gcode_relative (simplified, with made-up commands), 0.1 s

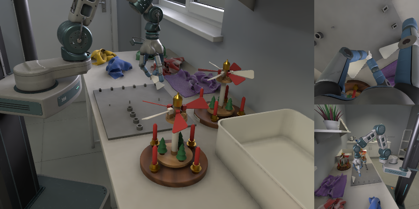R 439 313 119, 1 -8 -100, 80 60 -4, 7, tips 0 -12 157, 106 0 152, 0 14 157, -105 0 153. Base. Camera 683 -854 563, -16 88 -45, 98 19 3

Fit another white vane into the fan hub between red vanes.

G91 G1 X12.6 Y-23.9 Z9.5 A0.3 B0.3 C1.6 S0.0
M100 (index) -2.1 0.0 0.6
M100 (ring) 0.9 0.0 0.1
